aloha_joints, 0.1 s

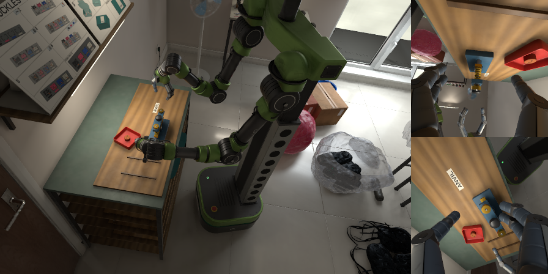R joints -11 12 127 -33 -109 -146, 497 -196 1103, -1 0 -100, -74 67 1, 71, tips 0 -45 145, 12 43 146, -12 43 147. L joints 1 15 90 -131 74 0, 572 53 998, -22 -69 -69, 96 -29 -2, 117, tips 0 68 146, 12 -66 146, -12 -66 147. Torso joints 714. Base. Camera 558 919 2082, -19 -62 -76, -98 17 11
[0.014, 0.254, 1.578, -2.292, 1.283, -0.005, 0.92, 0.000, 0.068, 0.146, 0.012, -0.066, 0.146, -0.012, -0.066, 0.147, -0.194, 0.206, 2.209, -0.571, -1.897, -2.548, 0.56, 0.000, -0.045, 0.145, 0.012, 0.043, 0.146, -0.012, 0.043, 0.147, 0.714, 0.000, 0.000, 0.000]

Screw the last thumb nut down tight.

done
